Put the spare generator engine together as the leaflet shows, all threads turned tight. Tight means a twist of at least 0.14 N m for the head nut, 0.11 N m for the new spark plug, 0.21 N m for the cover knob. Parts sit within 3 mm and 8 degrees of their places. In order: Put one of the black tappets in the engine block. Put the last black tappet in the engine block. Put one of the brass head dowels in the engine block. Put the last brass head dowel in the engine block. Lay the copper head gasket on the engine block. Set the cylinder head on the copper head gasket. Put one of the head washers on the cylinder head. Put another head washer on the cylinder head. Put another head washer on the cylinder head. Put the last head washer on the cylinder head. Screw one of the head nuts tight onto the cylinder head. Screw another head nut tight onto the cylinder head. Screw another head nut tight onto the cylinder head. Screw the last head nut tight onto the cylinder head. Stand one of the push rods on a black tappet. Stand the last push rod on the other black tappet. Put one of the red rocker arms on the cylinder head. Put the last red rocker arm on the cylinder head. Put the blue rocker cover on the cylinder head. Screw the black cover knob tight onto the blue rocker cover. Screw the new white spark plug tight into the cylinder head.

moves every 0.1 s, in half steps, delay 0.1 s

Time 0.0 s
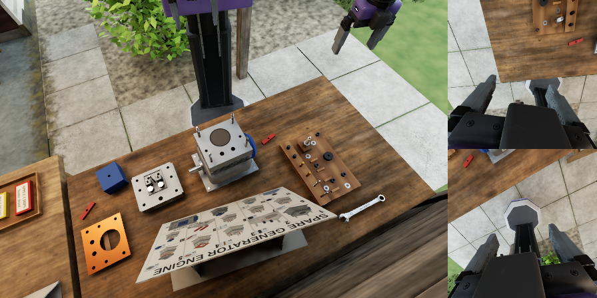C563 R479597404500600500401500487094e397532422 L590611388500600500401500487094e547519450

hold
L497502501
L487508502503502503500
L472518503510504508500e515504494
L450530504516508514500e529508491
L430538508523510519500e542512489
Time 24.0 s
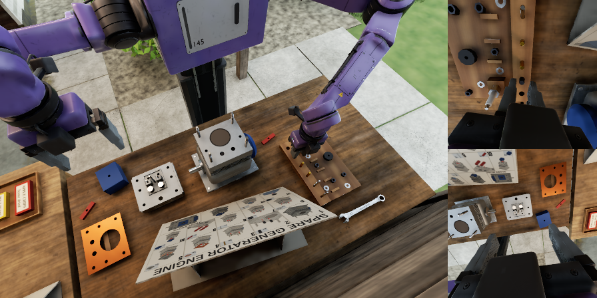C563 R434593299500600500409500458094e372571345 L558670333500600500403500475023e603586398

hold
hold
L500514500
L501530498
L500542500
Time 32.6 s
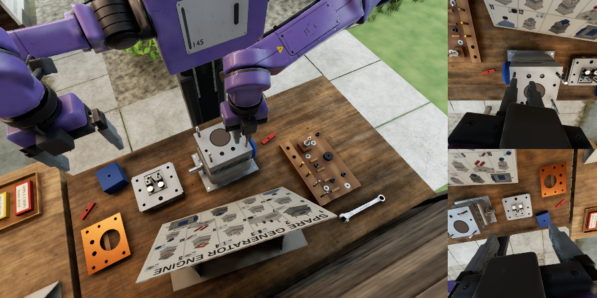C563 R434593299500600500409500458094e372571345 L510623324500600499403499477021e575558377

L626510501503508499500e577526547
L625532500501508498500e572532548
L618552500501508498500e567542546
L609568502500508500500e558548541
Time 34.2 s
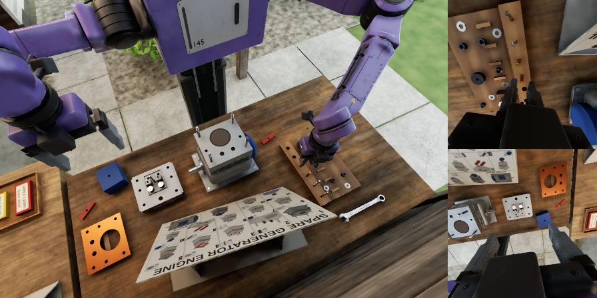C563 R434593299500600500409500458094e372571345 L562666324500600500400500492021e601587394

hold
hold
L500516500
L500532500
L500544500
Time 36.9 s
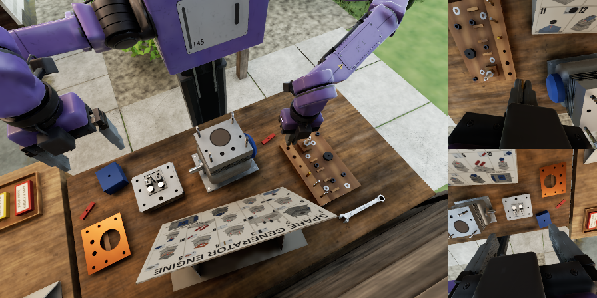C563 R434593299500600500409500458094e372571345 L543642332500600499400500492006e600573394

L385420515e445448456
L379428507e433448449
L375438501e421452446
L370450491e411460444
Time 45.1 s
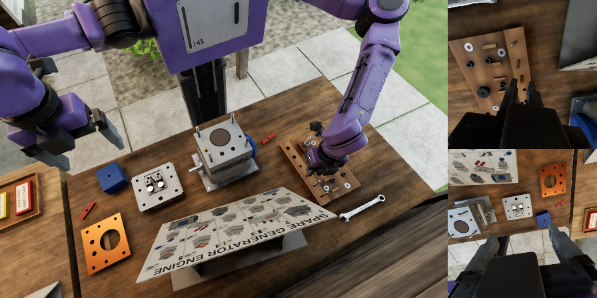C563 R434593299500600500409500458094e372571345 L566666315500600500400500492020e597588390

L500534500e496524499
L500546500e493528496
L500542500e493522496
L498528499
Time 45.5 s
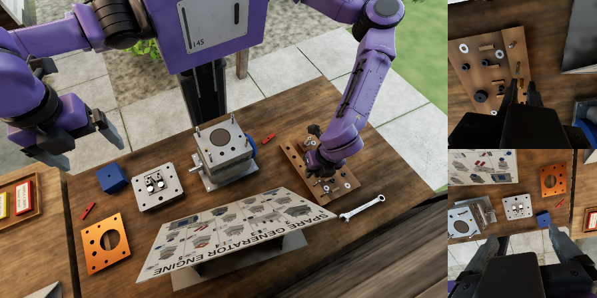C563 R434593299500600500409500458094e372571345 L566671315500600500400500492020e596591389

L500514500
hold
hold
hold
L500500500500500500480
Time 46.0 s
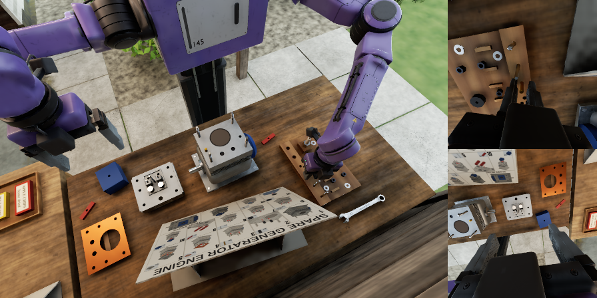C563 R434593299500600500409500458094e372571345 L566674315500600500400500492020e596592389

hold
hold
hold
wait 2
L499488502
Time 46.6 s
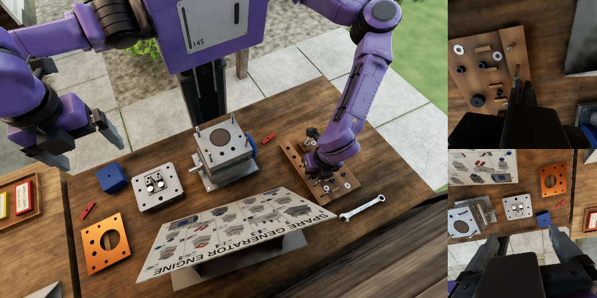C563 R434593299500600500409500458094e372571345 L566674315500600500400500492006e596592389

L499474502
L500458500
L499446502
L492434512e514470513
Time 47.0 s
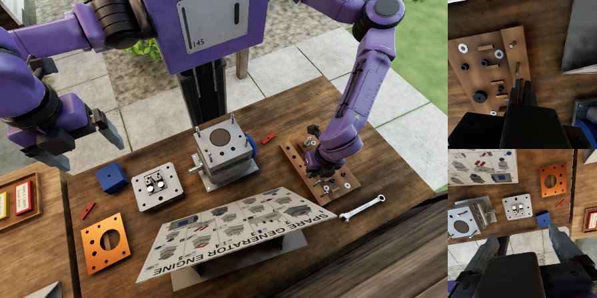C563 R434593299500600500409500458094e372571345 L566670315500600499400500492006e596590389

L482424528e520464522
Re499498502 L470414545e524456527
L456404555e522448529
L446402560
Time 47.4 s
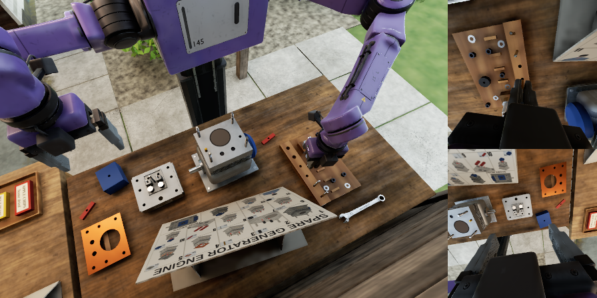C563 R434593299500600500409500458094e372571345 L563657320500600499400500492006e600584392

L438402559
L430406556
L422408554e494442504
L412414548e487446495
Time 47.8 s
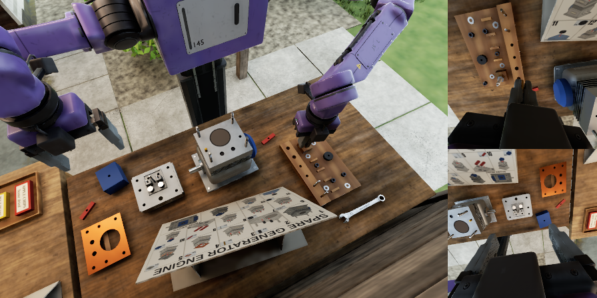C563 R434593299500600500409500458094e372571345 L552641329500600499400500492006e602574396

L403420543e476448483
L395432536e462448470
L385442526e452450460
L379462514e438458447
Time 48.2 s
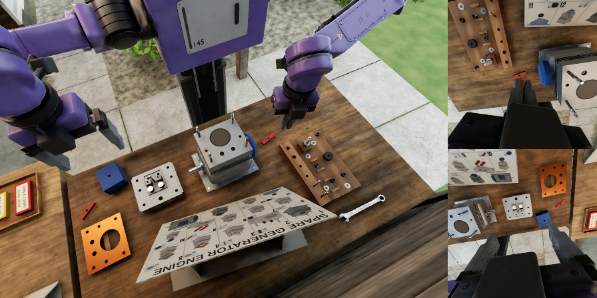C563 R434593299500600500409500458094e372571345 L536627337500600499400500492006e598565394

L375482501e427472437
L383510490e423492434
L396532483e427510437
L427546484e447522452
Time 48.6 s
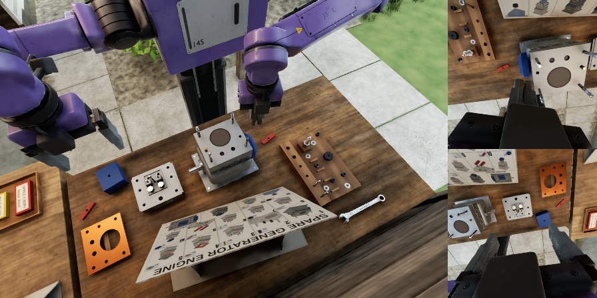C563 R434593299500600500409500458094e372571345 L516625337501600500400501492006e586559384

L458548488
L484534492
hold
hold
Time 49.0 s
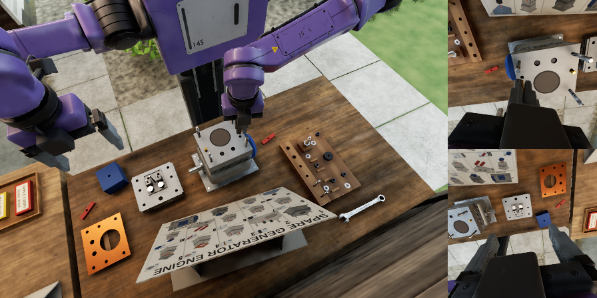C563 R434593299500600500409500458094e372571345 L508632335500600500400500492006e579563378

hold
L500500500
hold
L500504500
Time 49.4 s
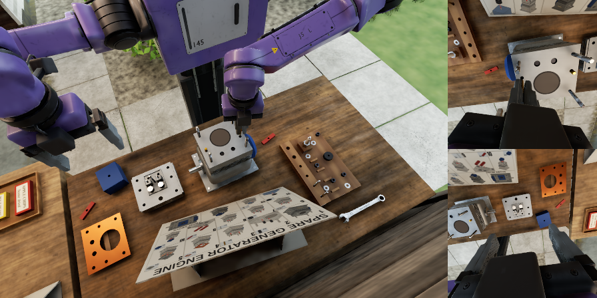C563 R434593299500600500409500458094e372571345 L508632335500600500400500492006e579563378

L501512498
L501518498
L501518498
L500516500
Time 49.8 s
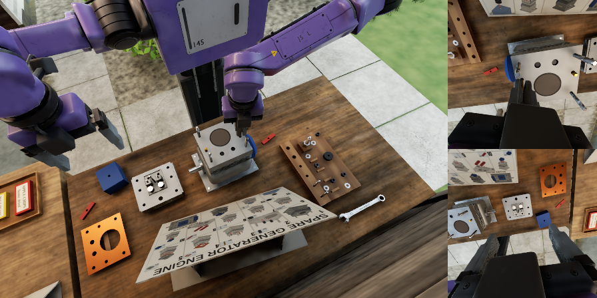C563 R434593299500600500409500458094e372571345 L508634335500600500400500492006e579564377

L500516500
L499512502
hold
hold
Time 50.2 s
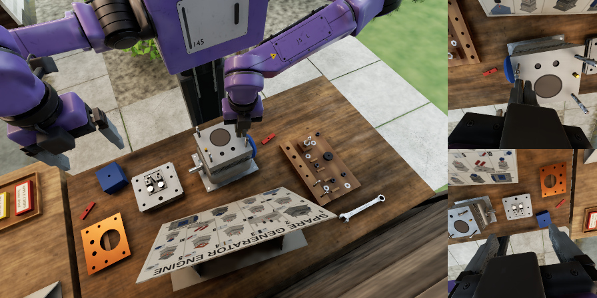C563 R434593299500600500409500458094e372571345 L508636335500600499400500492006e579564377

L500510500
hold
hold
L500516500
L500526500e505518498
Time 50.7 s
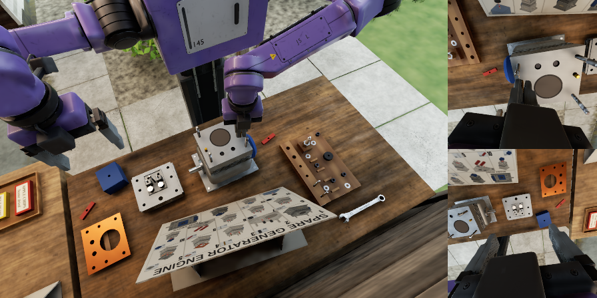C563 R434593299500600500409500458094e372571345 L508636335500600499400500492006e579565377

L500534500e502524494
L500542500e504526495
L502544501e502526494
L502550501
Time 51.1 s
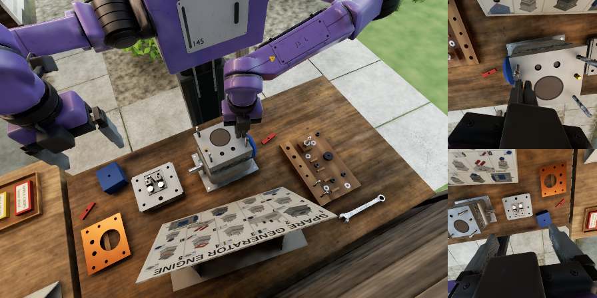C563 R434593300500600500409500458094e372571345 L508638335500600499400500492006e579566376

L502552501
L502550501
L502542501
L502530501
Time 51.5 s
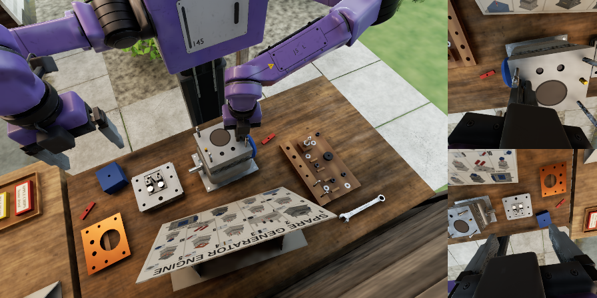C563 R434593300500600500409500458094e372571345 L508642335500600499400500492006e579569376

L502514501
L502500501
L502498501
hold
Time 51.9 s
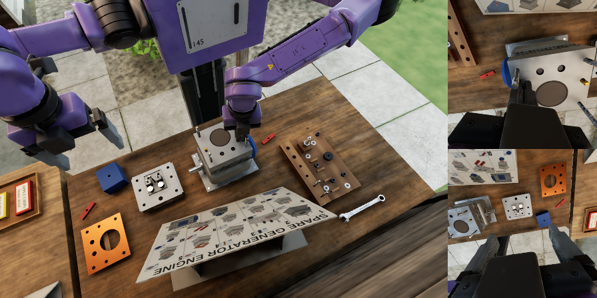C563 R434593299500600500409500458094e372571345 L508643335500600499400500492006e579568376

hold
hold
hold
hold
R489514490 L502498501500500500511
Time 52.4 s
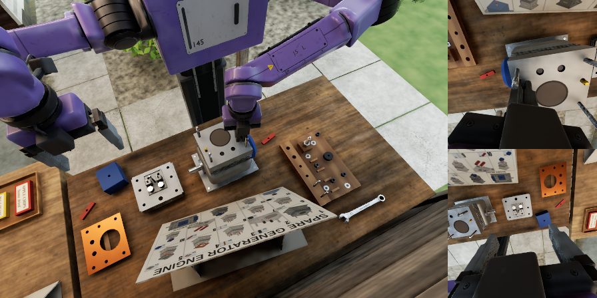C563 R434593299500600500409500458094e372571345 L508643335500600500400500492006e579568376

R476530479 L502494501
R459558465 L500478500e501494503
R450580455 L500460500e502486505
R443598449 L498436499e501470509
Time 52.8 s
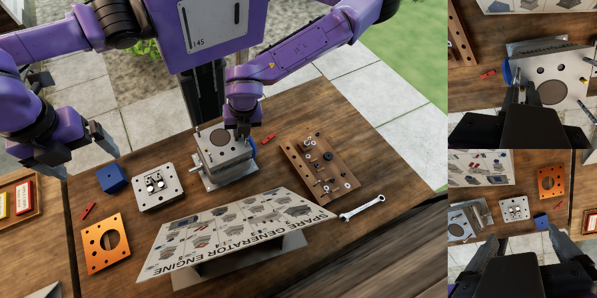C563 R430599295500600500409500458094e371574346 L508641335500600499400500492017e579568376

R442606446 L502422501e502458513
R443608449 L516422508e513456524
R443610449498498499470 L534430518e529464533
R443610449 L562436530e547470548
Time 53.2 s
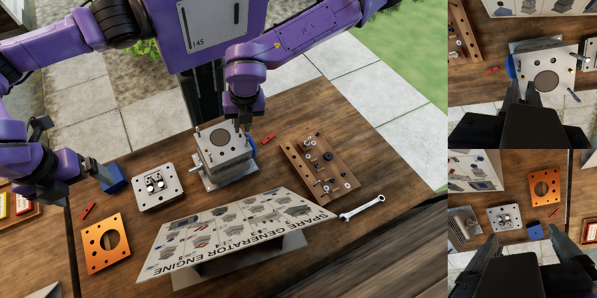C563 R420617286500600501409501458091e368580349 L509628335500600499400500492017e580562378

R444610447 L582438539e565474564
R446610448 L599440544e574476580
R445610450 L606442549502500501540e575482589
R445610450 L610448550503500499540e571488594
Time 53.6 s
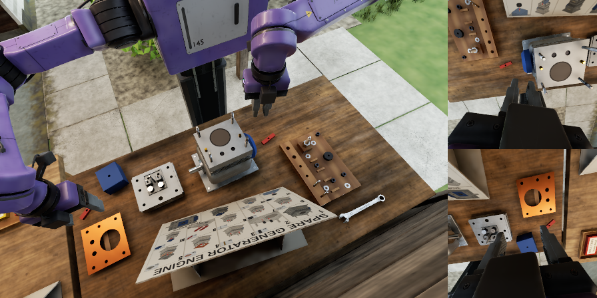C563 R410635277501600501409501458064e367583350 L523618341500600499400500492017e590557388

R445612450497498501500 L612452551503500499537e567496599
R445612450 L612456551e562502604
R447612450 L613460552e557510606
R449608453 L615466552e550516608
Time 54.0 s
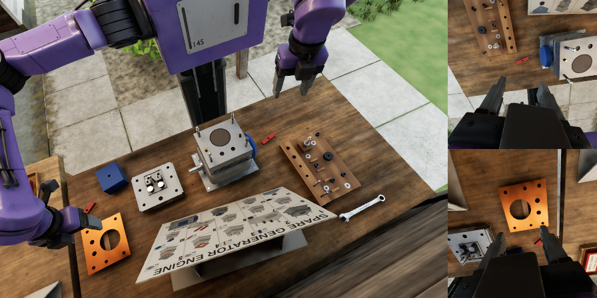C563 R401654269500600501410500457064e370582346 L541609349499600499400499492060e602556405

R454602457 L617472553e543522608
R465586467 L619478553e537528608
R477564475 L619482553e529534605
R490538486 L615490554e523540599
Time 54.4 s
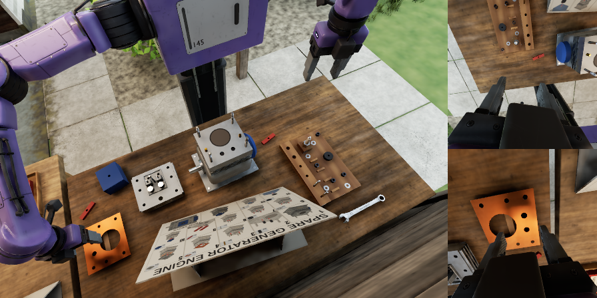C563 R393671263500600501410500456064e376580338 L561604358499600499400499492060e610559423

L607500551
L586510540
R500500500 L562518528
L535516514
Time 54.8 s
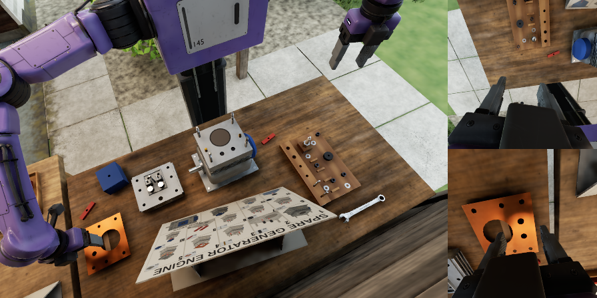C563 R392674262500600500410500457064e379581335 L578604366499600499400499492060e613566439

hold
hold
hold
L499500502
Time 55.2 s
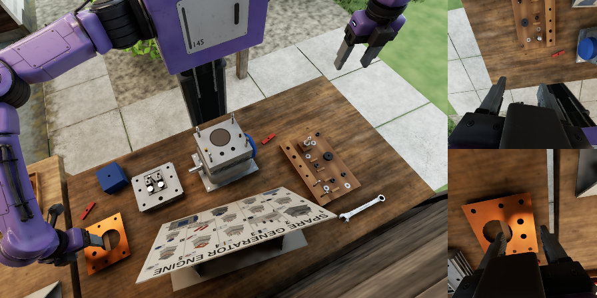C563 R392674261500600500410500457064e378581335 L581606367500600500400500492060e614568442

hold
R500506500
R498520499
R498532499
R498538499
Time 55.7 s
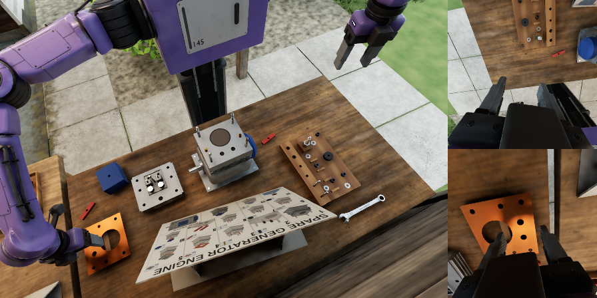C563 R392676261500600500410500457064e379581335 L581606367500600500400500492060e614568442

R500530500
R499518502
hold
hold
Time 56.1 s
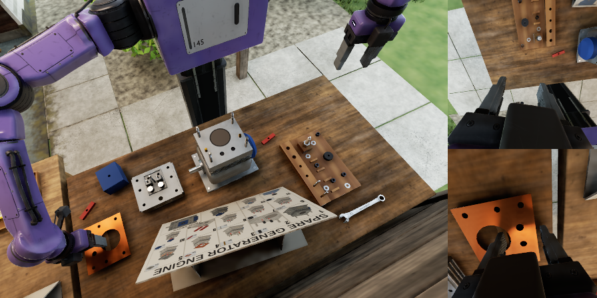C563 R392681261500600500410500457064e381582333 L581606367500600500400500492060e614568442

R500500500
R500500500500500500494
hold
R500500500500500500494
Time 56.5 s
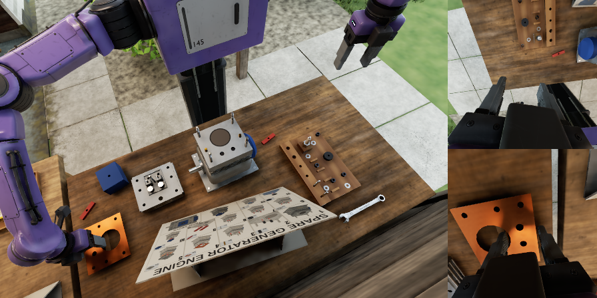C563 R392681261500600500410500457058e381582333 L581606367500600500400500492060e614568442

hold
R500500500500500500494
hold
R500500500500500500494
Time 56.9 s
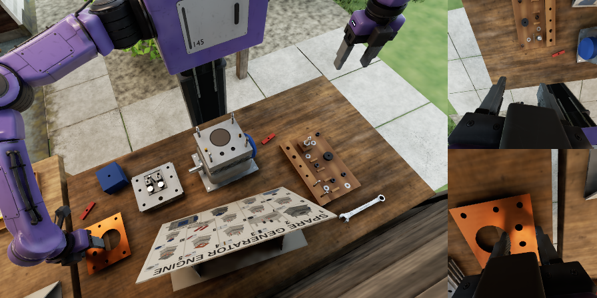C563 R392681261500600500410500457048e381582333 L581606367500600500400500492060e614568442

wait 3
R500492500
R502482501500498500500e489500509
R514460509500490500500e478496522
R527438520500482500500
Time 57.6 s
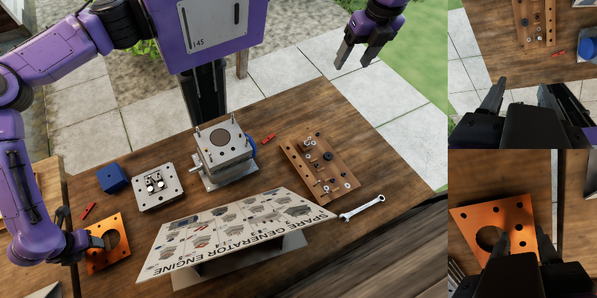C563 R392680261500600500410500456048e380582333 L581606367500600500400500492060e614568442

R547416535500472500500
R560404546500466500500
R570400554503460499500
R575402559503460499500
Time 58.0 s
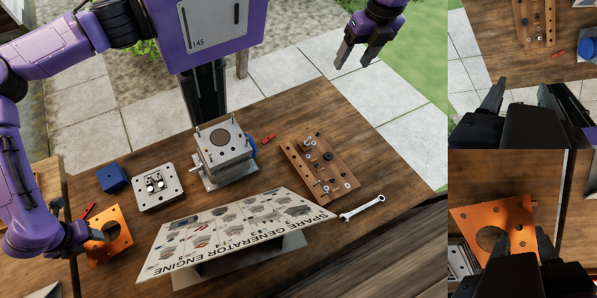C563 R398668266500600499417499445048e374581340 L581606367500600500400500492060e614568442

R580406561503458499500
R584408565500458500500
R585412565500458500500
R587416568502460501500
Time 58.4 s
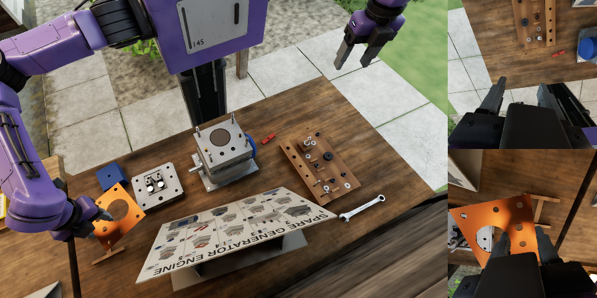C563 R411652276500600499432500426048e369583347 L581606367500600500400500492060e614568442

R590422571503460499500
R592426572502458501500
R596430573503458499500
R597434575502458501500
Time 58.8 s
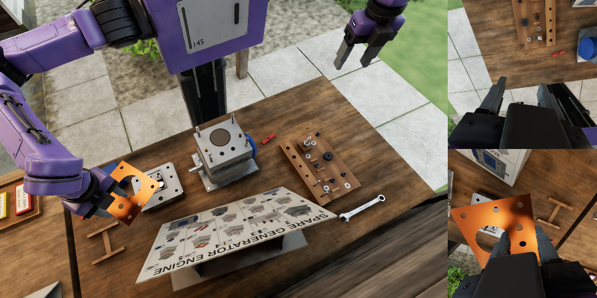C563 R426639287500600499451499413048e368583348 L581606367500600500400500492060e614568442

R598438578503458499500
R600444579502458501500
R604450580503458499500
R606456581503460499500e545448454
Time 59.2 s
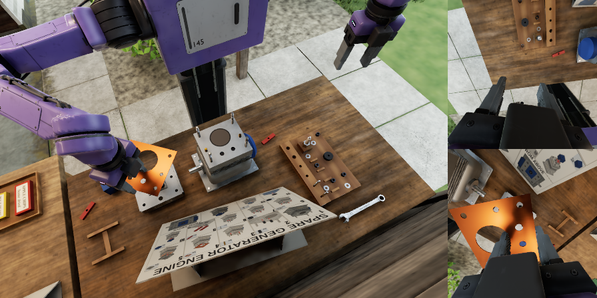C563 R442628299500600499474499403048e371577344 L581606367500600500400500492060e614568442

R607464583503460499500
R606472585502458501500
R608480586502458501500
R610488586503458499500
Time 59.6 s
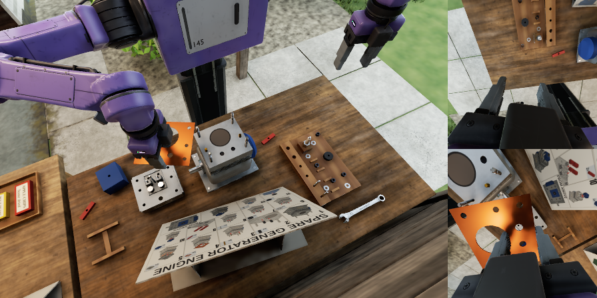C563 R460622312500600499497499400048e380567336 L581606367500600500400500492060e614568442

R610498586503458499500
R608508586503458499500e605456452
R603520582503460499500
R595530575503464499500
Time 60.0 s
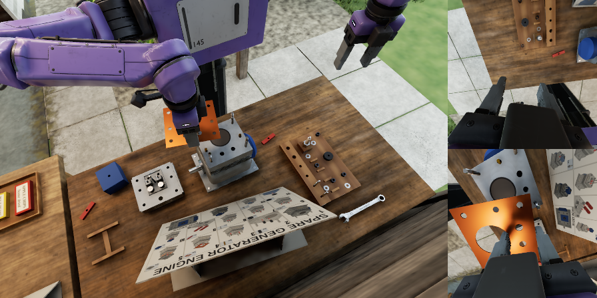C563 R478621326499600499522499402048e395557328 L581606367500600500400500492060e614568442

R573534559503470499500
R552532541503478499500
R526522524
R511512510503494499500
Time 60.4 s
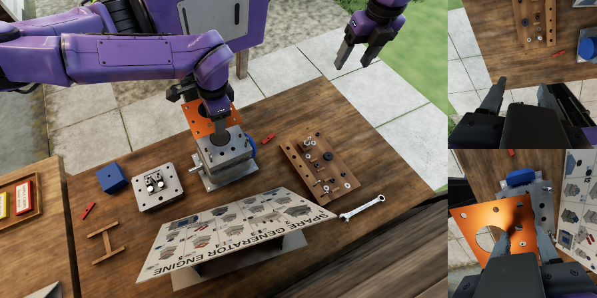C563 R492626337499600499539500408048e411554322 L581606367500600500400500492060e614568442

hold
hold
hold
hold
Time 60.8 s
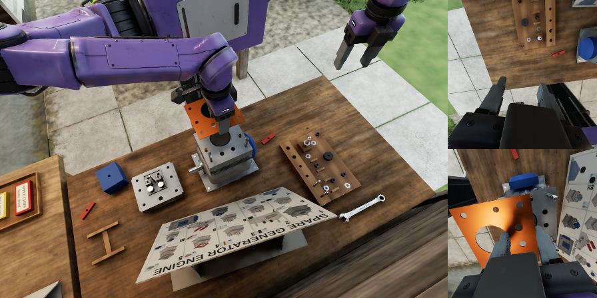C563 R493627338500600500542500409048e413554321 L581606367500600500400500492060e614568442

R508498482
R516500461e507512492
R522500442e510514491
R524502436e512518489
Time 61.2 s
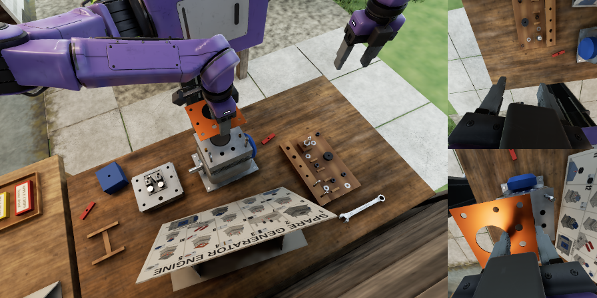C563 R494627335500600500542500409048e414555321 L581606367500600500400500492060e614568442

R522508442
R518512453
R510516470
R505516487
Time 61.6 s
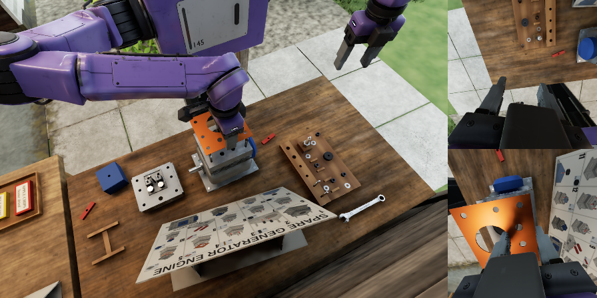C563 R498629325500600500542501409048e416558319 L581606367500600500400500492060e614568442

R501512496
R500508500
hold
hold
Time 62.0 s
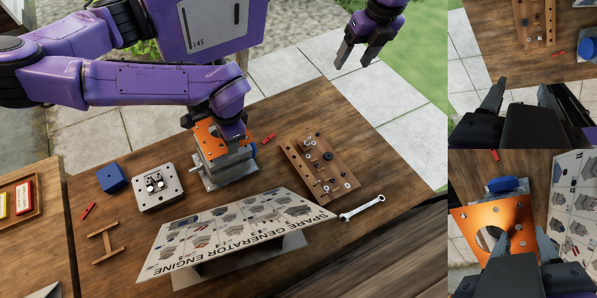C563 R499631323500600500542500409048e417559318 L581606367500600500400500492060e614568442

hold
R499514502
R499530502
R499544502
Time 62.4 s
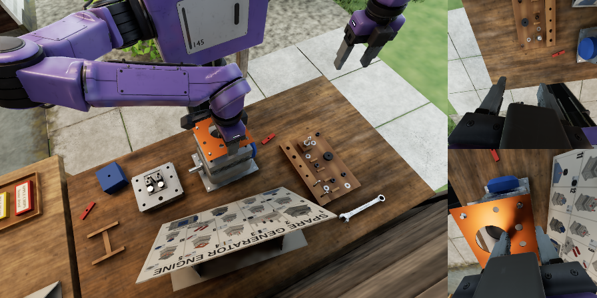C563 R499632323500600500541500409048e417559318 L581606367500600500400500492060e614568442

R500544500
R500536500e503522492
R500528500
R499522502
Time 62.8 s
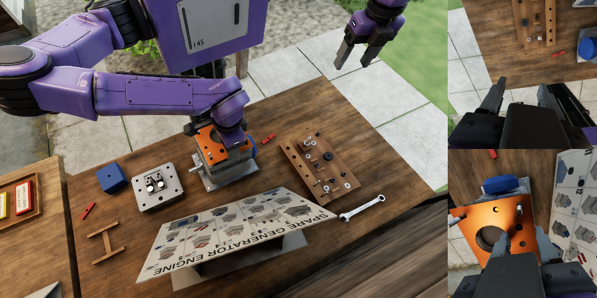C563 R499640323500600500542500409048e418562317 L581606367500600500400500492060e614568442

R499518502
R499514502
hold
hold
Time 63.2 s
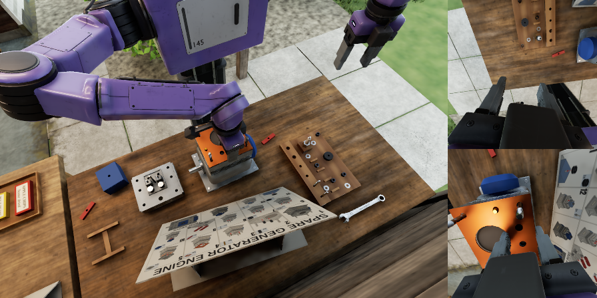C563 R499643324500600500542500409048e418564316 L581606367500600500400500492060e614568442

R500498500
hold
hold
R500500500500500500513
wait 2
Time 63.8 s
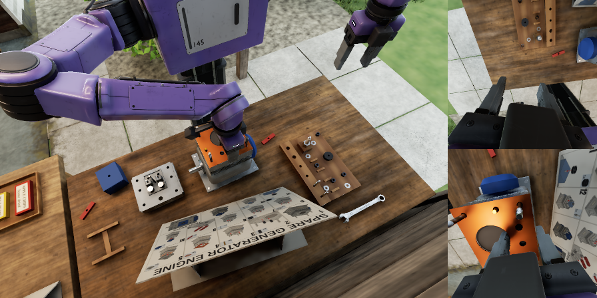C563 R499643323500600500542500409061e418564316 L581606367500600500400500492060e614568442

hold
R498488499500494500500
R496466501500482500500
R484438497500468500500
